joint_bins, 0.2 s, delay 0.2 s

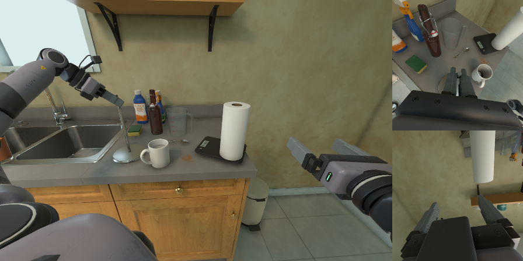R joints 88 27 -88 113 0 -48 -91, 531 46 1127, 79 61 0, -61 79 1, 94. L joints 71 103 -41 70 -66 84 -38, 352 669 1156, 71 -14 -69, -20 -98 0, 12. Torso joints 347. Camera 128 62 1303, 68 60 -43, 66 -75 0

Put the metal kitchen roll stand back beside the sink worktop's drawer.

128 128 128 127 128 128 128 255 128 128 126 127 129 127 127 97 128
